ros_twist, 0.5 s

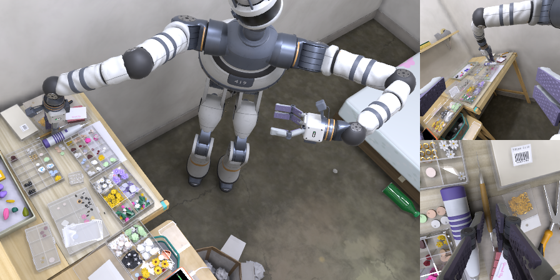R 342 -608 23, 0 -19 -98, -82 -56 11, 17. L 355 89 298, -11 -98 -15, -90 16 -41, 120. Camera 1114 -130 1285, -55 4 -83, -12 98 13

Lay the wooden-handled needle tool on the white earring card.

right_twist: {linear: {x: 0.001, y: 0.001, z: -0.002}, angular: {x: 0.00, y: -0.01, z: 0.00}}
right_gripper: {position: 0.006}
left_twist: {linear: {x: 0.000, y: 0.000, z: 0.000}, angular: {x: 0.00, y: 0.00, z: 0.00}}
left_gripper: {position: 0.120}
